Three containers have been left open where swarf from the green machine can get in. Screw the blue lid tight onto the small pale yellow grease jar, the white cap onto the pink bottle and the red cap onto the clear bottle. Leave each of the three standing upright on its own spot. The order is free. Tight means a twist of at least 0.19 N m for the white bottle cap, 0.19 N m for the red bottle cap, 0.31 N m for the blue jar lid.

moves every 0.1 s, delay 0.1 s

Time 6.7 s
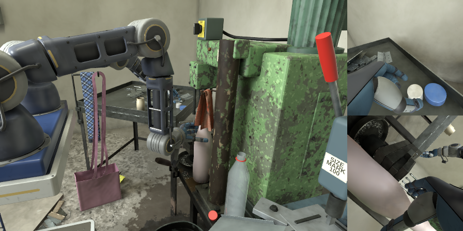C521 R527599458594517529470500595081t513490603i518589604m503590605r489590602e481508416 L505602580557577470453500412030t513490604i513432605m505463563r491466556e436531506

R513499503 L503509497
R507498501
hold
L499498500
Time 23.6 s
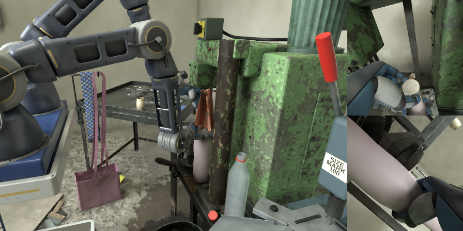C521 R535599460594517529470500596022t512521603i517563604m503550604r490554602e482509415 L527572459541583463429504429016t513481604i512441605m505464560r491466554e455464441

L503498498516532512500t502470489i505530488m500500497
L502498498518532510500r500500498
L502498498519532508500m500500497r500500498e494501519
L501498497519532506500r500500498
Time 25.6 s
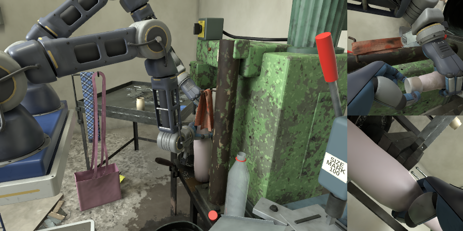C521 R534598460594517529471500596022t512522603i517562604m503549603r490554602e482508415 L527572458563577515477500597015t516479604i512440605m505463553r491464547e451467461

hold
L499500500500503499500
Ri501487498m500495498 Lt495473490
hold
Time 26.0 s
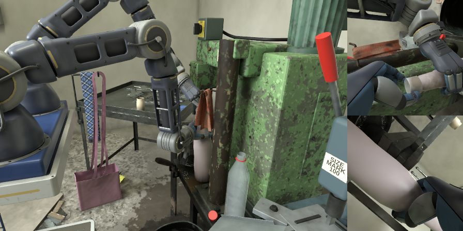C521 R534598460594517529471500596022t512522603i517562604m503549603r490554602e482508415 L527572458565575513482499598015t516479604i512440605m505463553r491464547e451468462

L499500499
L499501500501508496500
L498501500501514493500t494473490i506532486
L498501501501513493500
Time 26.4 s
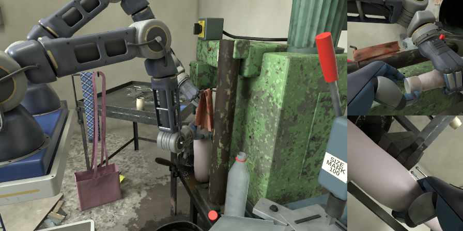C521 R534598460594517529471500596021t512522603i517563604m503549603r490554602e482508415 L527572458569572509488499599015t516479604i512440605m505463553r491464547e451469463

L498501500500509495500
Rm501496500 L498500500500505498500
Lt493474490
hold
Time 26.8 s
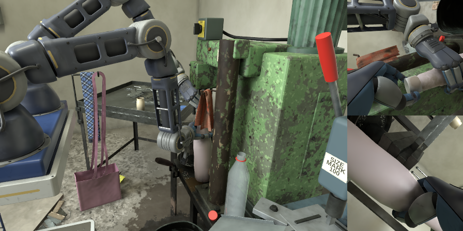C521 R534598460594517528471500596020t512523602i517562604m503548604r490554602e482508415 L527572458573568502498499600015t516479604i512440605m505463553r491464547e451471466

L500500499
R499499500500500500500m500495497
hold
hold
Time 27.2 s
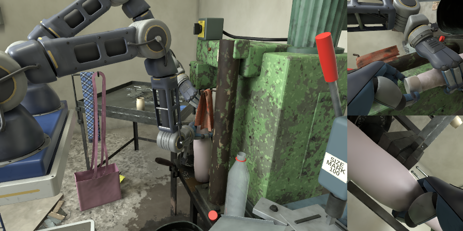C521 R535598460595517527472499596020t513522602i518562604m503547603r490554602e482508416 L527572458573568502498499600015t515479604i512440605m505463553r491464547e451471466

Rt503520495m500497499
R499499500500500500500 Lt493474490
hold
hold
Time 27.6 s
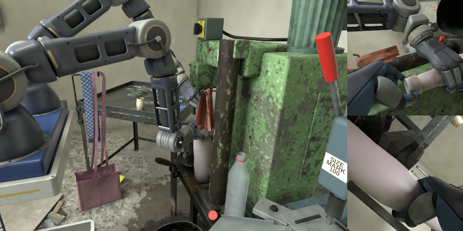C521 R535598459595518526473500596020t513522603i518562604m503548604r490554602e482508416 L527572458573569502498499600015t514479604i512440605m505463553r491464547e451471466

hold
Rt503519495 Lt494475491
Rt501509498i500494499m500499499 L499500499500499499500t496488497i503516496
Rt500499500i500501500m500501500 L499500499500496499500t500501500i500499500
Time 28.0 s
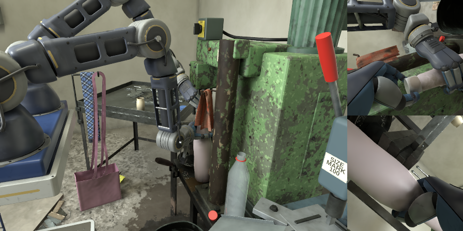C521 R535598459595517526473500596020t513522603i518562604m503548604r490554602e482508416 L527572458573568503497499600015t514479604i512440605m505463553r491464547e451471466

Rt500498500i500502500m500502500r500503500 L500499499501495500500t500502500i500498500
Rt500497500i500504500m500504500r500505500 L500499499501495500500t500504500i500496500
R500499499t500489501i500512501m500520501r500514500 L500499498500495500500t499511500i500490499m500501503r500501502
Rt501474501i500527500m500532502r500522501 L499498499500495500500t499517500i501487500m500500505r500502505
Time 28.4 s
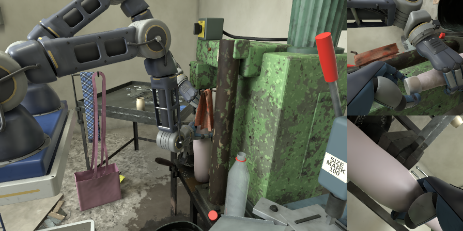C521 R534598460595518527472499596033t512516603i518569604m503555604r490561602e482508416 L527572458572568509489499599023t514485604i512434605m505463554r491464547e451470465

Rt501474500i500522500m500530502r500527500 L498494500500499500500t499511500i501491500m500500505r500502505
Rt501481499i500509499m500521500 L496488501500502500500t499505500i501497500m500500505r500501505
Rt500492499i500501500m500511499r500512499 L492479503499502500500m500500504r500501504
Rr500505499 L486473505496500501500m500500503
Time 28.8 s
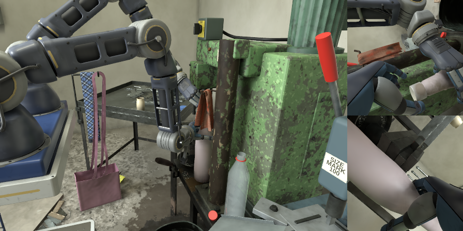C521 R535598460595518527472500596081t513490603i518589604m503587606r490588603e482508416 L525567458572568508489500599038t513496604i513426605m505463560r491466554e448466464

R499500500500499500500 L481480514490495503500m500500502
R498502500500498500500m501501500 L477491524485490504500r500500501
R498501499 L477501530483486505500
R498499499 L479506531482485506500
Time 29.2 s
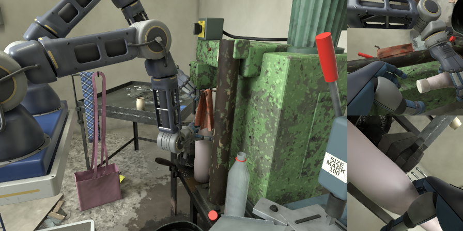C521 R534599460594518529471500596081t513490603i518589604m503589605r490590602e482509416 L517562466569573504478515597038t513496604i513426605m505463562r491466555e442463467

R498499499 L481509531482485506500
R496500499 L483510532483485506500
R486502496499499500500 L485511533483484506500
R474503492 L486511534483482506500
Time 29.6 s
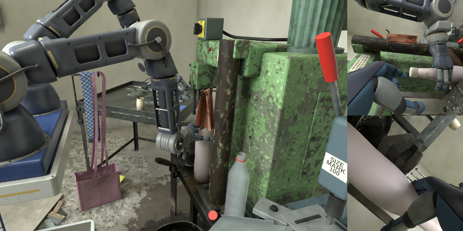C521 R531600459594518529470500595081t513489603i518589604m504590605r490590602e482509416 L509568481560580498452538579038t513496604i513426605m505463562r491466555e439469479

R460502487 L488511534483481506500
R450500485 L491511534483481506500
R449498488500498500500 L494511535483481506500
R454498493500497499500 L496510535484481505500
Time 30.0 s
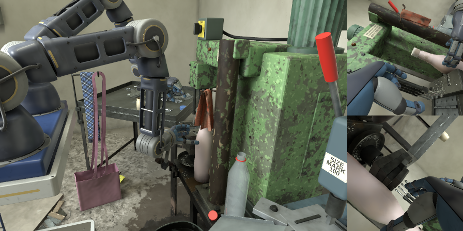C521 R515600454594518530469500595081t513489603i518589604m504590605r490590602e480508418 L505572494554584494432548555038t513496604i513426605m505463562r491466555e437473485

R464497500501496499500 L497510536484481505500
R473497505501496499500 L497510536483480505500
R478497509501496500500 L498510536483480505500
R482497511500495500500 L499510536484480504500
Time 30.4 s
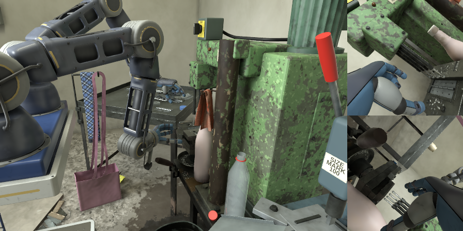C521 R499599456592517536463500593081t513489603i518589604m504590605r490590602e476508423 L504578512549586486415551515038t513496604i513426605m505463562r491466555e434481494

R485496511500495499500 L501510536484480504500
R486496512501495499500 L501509537484480504500
R487496512501495499500 L500510536484480504500
R488496513501495499500 L500510536485480504500
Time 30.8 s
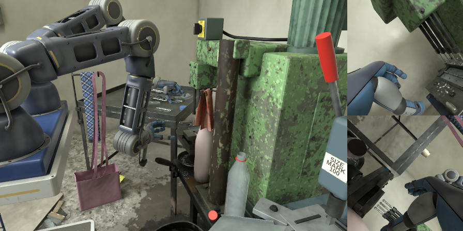C521 R493598461589516543456500590081t513489603i518589604m504590605r490590602e473508426 L504583528549585480414544477038t513496604i513426605m505463562r491466555e433488498

R489496513501496499500 L501510536485479503500
R489496514501496499500 L501510535485479503500
R489496514501495499500 L501509534485479503500
R490496514501495499500 L500510534486478502500
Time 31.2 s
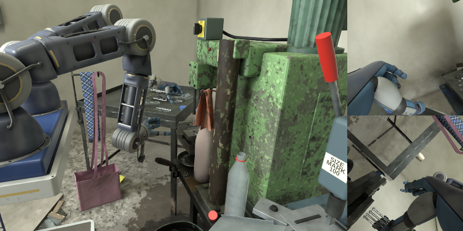C521 R489596467586514548451499587081t513489603i518589604m504590605r490590602e470507428 L505587542551582476422533446038t513496604i513426605m505463562r491466555e432492501

R491496513501495499500 L500510533487477502500
R490496514501495498500 L500510532487477502500
R490495514501495498500 L501510531488477501500
R490495514501495499500 L500510530489477501500
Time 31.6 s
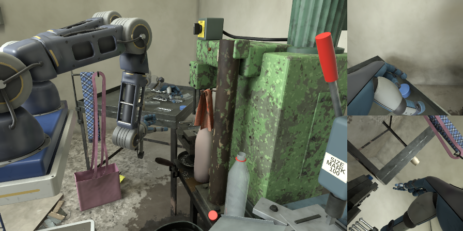C521 R484595474582511556444499583081t513489603i518589604m504590605r490590602e467506431 L506592558558579478449514415038t513496604i513426605m505463562r491466555e433500504

R491496514501496499500 L500509526490479500500
R492496514501496499500 L500507522492482500500
R491496514501495499500 L499506516494486500500
R491495514501495498500 L500503511496490500500
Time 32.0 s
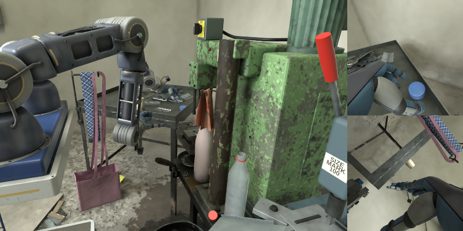C521 R480593481578509561439499579081t513489603i518589604m504590605r490590602e464506433 L506596568562577485473502404038t513496604i513426605m505463562r491466555e434505505

R491495514501495498500 L499501505498495500500
R491496514501495499500
R491496514501496499500
R491495514501496499500
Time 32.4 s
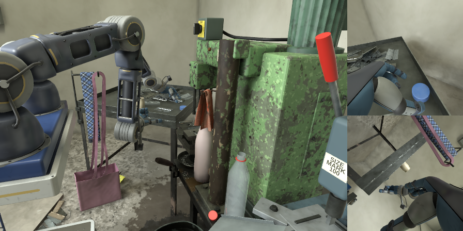C521 R476592487574507567433499574081t513489603i518589604m504590605r490590602e461505435 L506597570563576486478500402038t513496604i513426605m505463562r491466555e434506505

R491495513501495498500
R491496513501495498500
R492497512501496499500
R493497510501497499500
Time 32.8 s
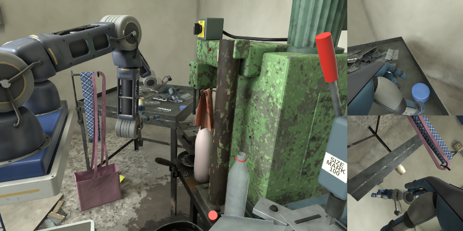C521 R473590494570504572428500570081t513489603i518589604m504590605r490590602e458505437 L506597570563576486478500403038t513496604i513426605m505463562r491466555e434506505

R494497508501498499500
R496497505500498500500
R498498502500499500500
hold
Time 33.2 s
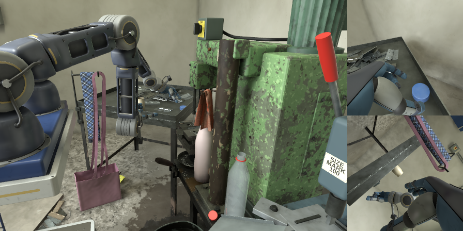C521 R471589496568504573427500568081t513489603i518589604m504590605r490590602e457504438 L506597570563576486478500403038t513496604i513426605m505463562r491466555e434506505

hold
hold
L504503501
L508508502
L512513503
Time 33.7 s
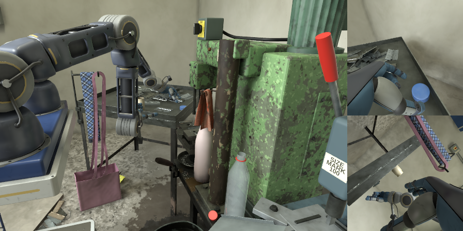C521 R471589496568503573427500568081t513489603i518589604m504590605r490590602e457504438 L507597570563576486478500403038t513496604i513426605m505463562r491466555e434507505

L515515503
L512517501
L508516500
L505512499
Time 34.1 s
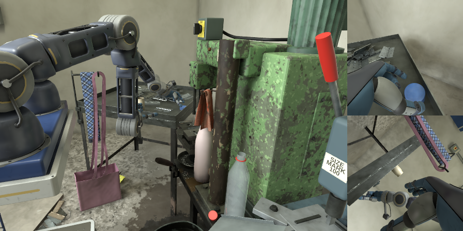C521 R471590496568503573427500568081t513489603i518589604m504590605r490590602e457504438 L513605571563576486478500403038t513496604i513426605m505463562r491466555e436519506

L503508499
L501503499
hold
hold
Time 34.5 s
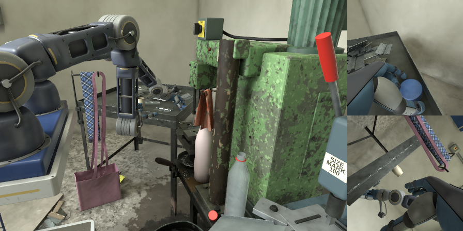C521 R471590496568503573427500568081t513489603i518589604m504590605r490590602e457504438 L514609571563576486478500403038t513496604i513426605m505463562r491466555e437522505

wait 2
Lt500494500i500505500
hold
Lt500495500i500505500
Lt500496500i500505500
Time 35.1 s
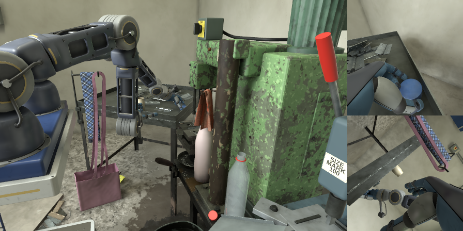C521 R471590496568503573427500568081t513489603i518589604m504590605r490590602e457504438 L514609571563576486478500403031t513490604i513431605m505463562r491466555e437522505

Lt500496500i500505500
Li500505500
Lt500499500i500501500
Lt500490499i501510499m500500499r500500499
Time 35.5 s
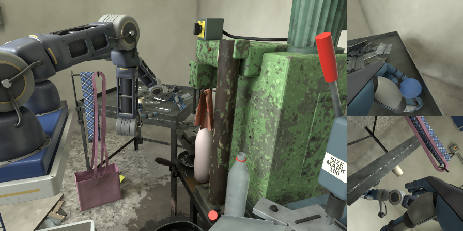C521 R471590496568503573427500568081t513489603i518589604m504590605r490590602e457504438 L514609571563576486478500403027t513489604i513434605m505463562r491466555e437522505

Lt501480497i502519496m500500497r500500497
Lt502474494i503525493
Lm500500497
Lt502473493i503526492m500500497r500500498
Lr500500498
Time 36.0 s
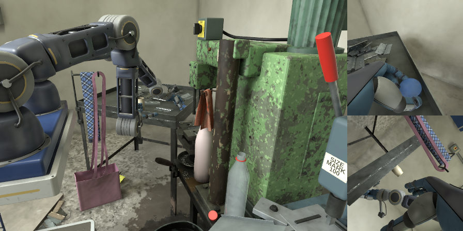C521 R471590496568503573427500568081t513489603i518589604m504590605r490590602e457504438 L514609571563576486478500403024t513487604i513436605m505463558r491466553e437522505

Lm500500497r500500498
hold
L499492500m500500498r500499498
L497480500500499501500m500500498
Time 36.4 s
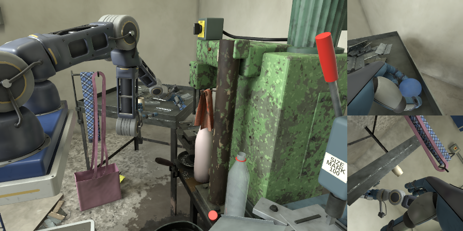C521 R471590496568503573427500568081t513489603i518589604m504590605r490590602e457504438 L514608571563576486478500403024t513486604i513436605m505463555r491466550e437522505

L488469501499498501500e498467498
L476462502498496499500m500499498r500499498e491457499
L464463503497494498500e484454499
L455469503496492498500e483458498
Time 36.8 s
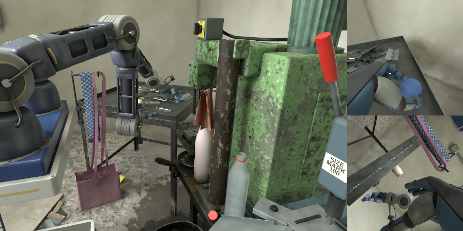C521 R471590496568503573427500568081t513489603i518589604m504590605r490590602e457504438 L504594573564576488484498401024t513486604i513436605m505462553r491465548e433504505

L451476502496491498500e482463497
L448481502496489499500
L447485501497488499500
L447489499498487500500
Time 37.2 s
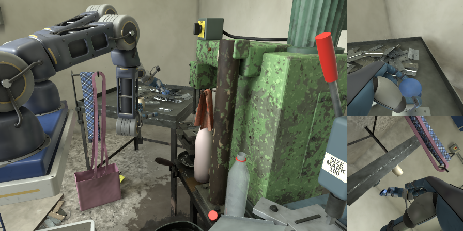C521 R471589496568503573427500568081t513489603i518589604m504590605r490590602e457504438 L485586574567574493497493400024t513486604i513436605m505462553r491465547e427492504

L446492498500486501500
L446495495501485502500
L450499493503484502500e514489486
L457503491504484503500e521496486
